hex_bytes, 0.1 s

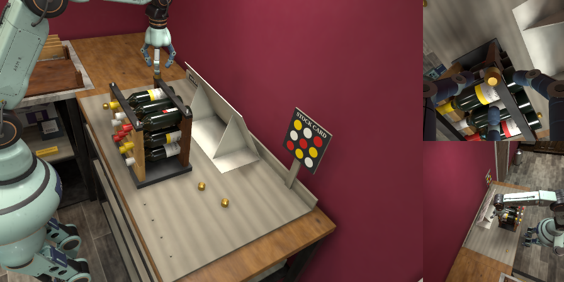R -141 541 1034, -1 100 0, 89 1 -45, 58, tips 0 -37 146, 32 18 146, -32 19 147. Base. Camera 868, 7 65 76, 99 -11 0

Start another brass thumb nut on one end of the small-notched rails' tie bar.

7918C37C27DC7D37AB95D800800800800800800800800800800800800
